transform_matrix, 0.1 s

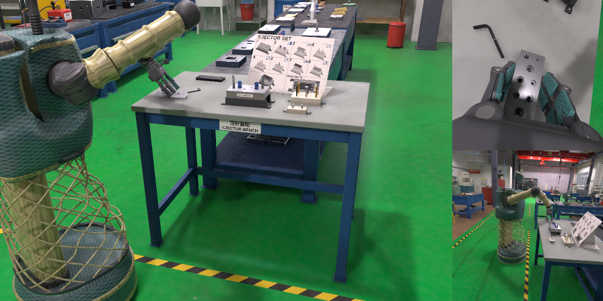R 666 1 38, 36 -51 -78, -81 -59 1, 56. Base. Camera -621 -1765 706, 62 66 -42, 72 -69 -3
matrix: 0.462 -0.810 0.361 0.666 -0.631 -0.586 -0.509 0.001 0.624 0.007 -0.782 0.038; gripper: 0.056
base: 0.000 0.000 0.000

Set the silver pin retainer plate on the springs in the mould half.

matrix: 0.458 -0.813 0.359 0.669 -0.634 -0.582 -0.510 -0.013 0.623 0.006 -0.782 0.076; gripper: 0.046
